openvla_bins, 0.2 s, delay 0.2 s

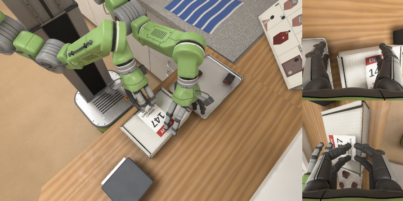R -24 16 609, 30 73 62, -61 -35 71, 5, tips 18 -10 145, 18 11 145, -18 11 145, -18 -12 146. L 121 65 613, 8 78 62, -77 44 -46, 126, tips 18 74 146, 18 -74 147, -18 -74 147, -18 75 146. Base. Camera 652, -4 -42 -91

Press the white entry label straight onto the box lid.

128 128 128 128 128 128 24 128 127 129 128 129 128 128 128 128 128 128 128 128 128 128 128 128 128 255 128 128 128 128 128 128 128 128 128 128 128 128 128 128 128
